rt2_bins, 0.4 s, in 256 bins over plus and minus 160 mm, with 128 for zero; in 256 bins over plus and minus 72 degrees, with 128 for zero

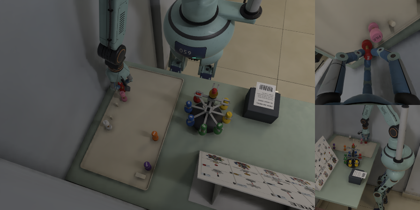R 332 -251 846, -8 -14 -99, 32 -94 11, 18, tips 0 -15 146, 16 9 146, -15 9 146. Base. Camera 770 129 1677, -41 -20 -89, -32 95 -7

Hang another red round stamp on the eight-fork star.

0 128 129 139 128 128 128 250 128 128 128 128 128 128 128 128 128 128 128 128
